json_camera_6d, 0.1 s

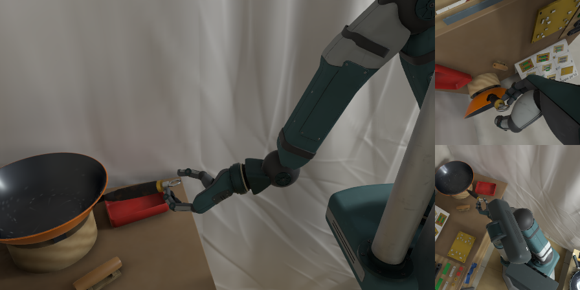R -92 86 744, -82 -30 49, -48 82 -31, 35, tips 15 22 124, 24 72 125, 7 72 125. Base. Camera 1468, 1 -85 -52
{"arm": {"position": [-0.092, 0.086, 0.744], "rotation": [0.312, 0.486, 0.816, -0.481, 0.822, -0.306], "gripper": 0.035, "thumb": [0.015, 0.022, 0.124], "index": [0.024, 0.072, 0.125], "middle": [0.007, 0.072, 0.125]}, "base": [0.000, 0.000, 0.000]}

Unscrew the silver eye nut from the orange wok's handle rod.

{"arm": {"position": [-0.093, 0.086, 0.743], "rotation": [0.297, 0.826, 0.479, -0.614, 0.550, -0.566], "gripper": 0.035, "thumb": [0.015, 0.022, 0.124], "index": [0.024, 0.072, 0.125], "middle": [0.007, 0.072, 0.125]}, "base": [0.000, 0.000, 0.000]}
